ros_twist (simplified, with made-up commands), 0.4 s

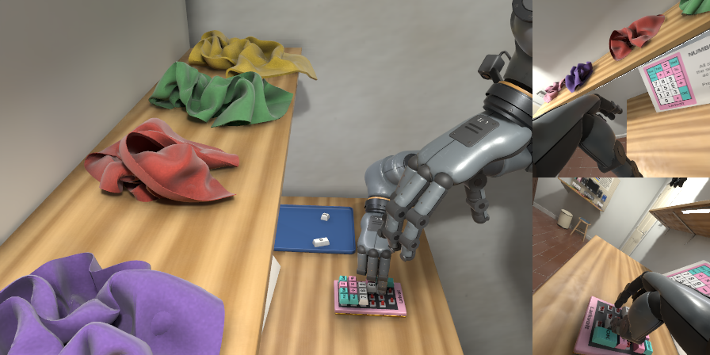R 376 -286 51, 10 19 -98, 64 74 21, 6, tips 18 31 122, 25 65 125, 6 44 75, -13 40 66. L 495 1 395, 0 0 -100, -100 0 0, 96, tips 17 13 122, 29 -106 123, 6 -107 125, -18 -107 121. Camera 825 400 715, -27 -84 -47, -95 32 -3

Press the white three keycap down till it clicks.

right_twist: {linear: {x: 0.004, y: 0.005, z: 0.032}, angular: {x: 0.00, y: 0.00, z: 0.00}}
right_gripper: {position: 0.011}
right_thumb: {thumb_x: -0.001, thumb_y: -0.005, thumb_z: 0.002}
right_index: {index_x: 0.000, index_y: 0.000, index_z: 0.000}
right_middle: {middle_x: 0.000, middle_y: 0.000, middle_z: 0.000}
right_ring: {ring_x: 0.000, ring_y: 0.000, ring_z: 0.000}
left_twist: {linear: {x: 0.000, y: 0.005, z: -0.001}, angular: {x: 0.00, y: 0.00, z: 0.00}}
left_gripper: {position: 0.096}
left_thumb: {thumb_x: 0.000, thumb_y: 0.000, thumb_z: 0.000}
left_index: {index_x: 0.000, index_y: 0.000, index_z: 0.000}
left_middle: {middle_x: 0.000, middle_y: 0.000, middle_z: 0.000}
left_ring: {ring_x: 0.000, ring_y: 0.000, ring_z: 0.000}
